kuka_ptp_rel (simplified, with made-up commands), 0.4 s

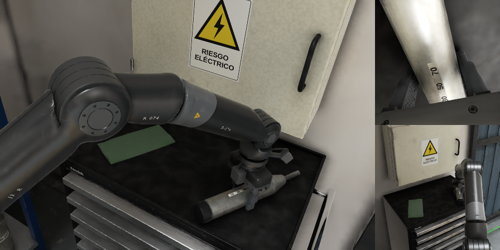R joints 79 48 4 73 -3 60 2, 208 -683 20, 0 1 -100, -97 -23 0, 52. Camera -328 -345 686, 77 -24 -59, -26 -96 7

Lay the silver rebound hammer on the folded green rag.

PTP_REL {A1 -0.13, A2 -1.66, A3 -0.15, A4 -1.10, A5 0.28, A6 2.78, A7 -0.15}
GRIP(41.9)
